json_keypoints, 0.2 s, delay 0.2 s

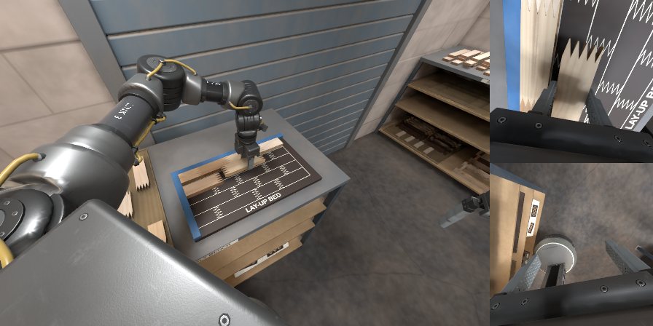R 506 -331 231, 0 0 -100, 0 -100 0, 110. L 580 282 64, 0 0 -100, -54 -84 0, 47. Base. Head 29 49. Camera 119 37 648, 58 32 -75, 48 -88 0
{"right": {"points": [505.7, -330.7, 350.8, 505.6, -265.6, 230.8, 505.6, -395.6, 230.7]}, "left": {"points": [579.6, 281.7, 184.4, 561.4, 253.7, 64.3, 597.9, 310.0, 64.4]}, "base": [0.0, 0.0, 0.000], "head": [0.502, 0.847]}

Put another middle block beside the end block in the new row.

{"right": {"points": [505.7, -330.4, 350.8, 505.6, -265.4, 230.8, 505.6, -395.4, 230.8]}, "left": {"points": [568.5, 289.7, 157.1, 554.2, 267.6, 37.1, 583.0, 312.1, 37.2]}, "base": [-0.1, 0.0, 0.001]}
